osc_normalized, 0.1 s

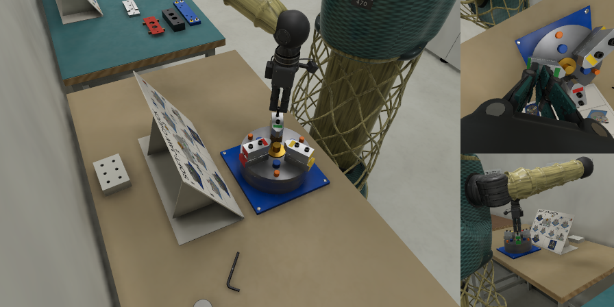R 516 -63 190, 1 0 -100, 92 39 1, 6. Base. Camera 1197 246 832, -53 -37 -76, -58 81 1

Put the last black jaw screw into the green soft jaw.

[0.001, -0.002, -0.016, 0.000, 0.000, 0.000, 1.00, 0.000, 0.000, 0.000]
